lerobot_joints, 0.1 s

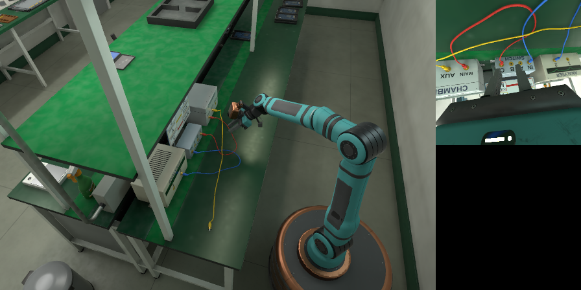R joints 67 5 111 54 53 -93, 461 -573 124, 72 -6 -69, 8 100 -1, 30. Camera 628 471 1177, -6 -66 -75, -99 12 -3
{"j1.pos": 66.9, "j2.pos": 4.6, "j3.pos": 111.3, "j4.pos": 53.7, "j5.pos": 52.6, "j6.pos": -92.6, "grip.pos": 27}

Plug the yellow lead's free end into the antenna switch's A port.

{"j1.pos": 65.7, "j2.pos": -0.2, "j3.pos": 115.8, "j4.pos": 53.1, "j5.pos": 57.0, "j6.pos": -95.4, "grip.pos": 27}
